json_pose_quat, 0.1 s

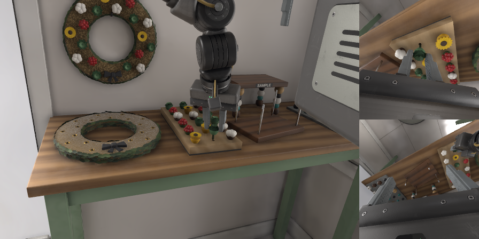R 457 -14 334, 0 0 -100, 0 100 0, 110. L 492 168 70, 31 -15 -94, 42 91 0, 27. Camera -120 323 328, 92 -10 -37, -8 -100 5
{"right": {"position": [0.457, -0.014, 0.334], "rotation": [0.000, 0.000, -1.000, 0.000], "gripper": 0.110}, "left": {"position": [0.492, 0.168, 0.070], "rotation": [0.169, 0.212, 0.962, -0.039], "gripper": 0.027}}

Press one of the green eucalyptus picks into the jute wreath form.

{"left": {"position": [0.486, 0.193, 0.098], "rotation": [0.168, 0.212, 0.962, -0.038], "gripper": 0.018}}
